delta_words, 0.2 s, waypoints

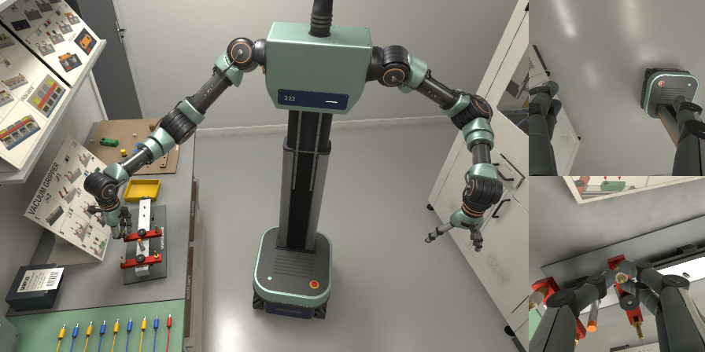R -469 940 762, 1 100 8, 3 -8 100, 3, tips 0 -9 145, 12 11 146, -12 10 146. L 621 908 704, 0 100 0, -99 0 15, 126, tips 0 75 145, 12 -74 147, -12 -74 147. Base. Camera 1046, 1 66 75, 100 -1 0

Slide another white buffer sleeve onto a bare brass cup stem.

R right 0 close 3t500500500 L right 0 tipaway 0 B500500500
